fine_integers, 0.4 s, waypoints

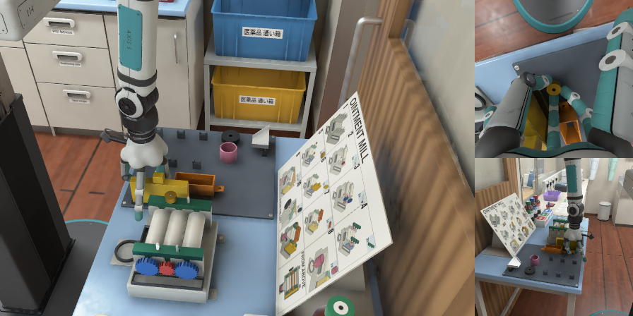R 368 -93 20, 0 0 -100, 93 36 0, 21, tips 0 -19 147, 112 -36 130, 11 15 147, -11 15 147, -112 -36 129. Base. Camera 617 -831 776, -4 75 -66, 100 8 4
36781,-9272,2006,-17809,-25852,14,2100,0,-1865,14724,11172,-3590,13033,1099,1471,14699,-1100,1485,14710,-11218,-3621,12941,0,0,0

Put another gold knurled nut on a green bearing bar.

37214,-10367,9058,-17454,-26610,-169,539,0,-556,14072,10169,-3275,13905,472,591,14196,-588,779,14251,-10296,-3316,13731,1,0,0
